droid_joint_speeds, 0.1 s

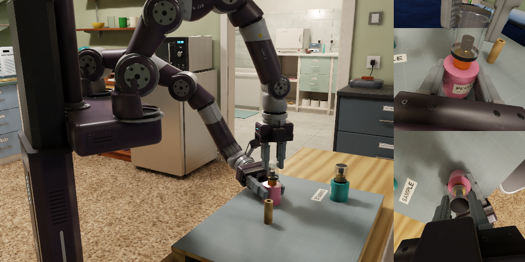R joints 20 26 36 94 0 24 90, 407 -314 816, 0 0 -100, -94 33 0, 34. L joints -39 88 19 46 -62 -61 -156, 407 -317 734, -3 -97 -24, -100 4 -1, 50. Torso joints 663. Base. Camera -282 -1084 1189, 48 84 -26, 86 -50 -2

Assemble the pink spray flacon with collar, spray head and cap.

[0.00, 0.00, 0.00, 0.00, 0.00, 0.00, 0.00, 1.00, 0.00, 0.00, 0.00, 0.00, 0.00, 0.00, 0.00, 0.55, 0.000, 0.000, 0.000, 0.00]
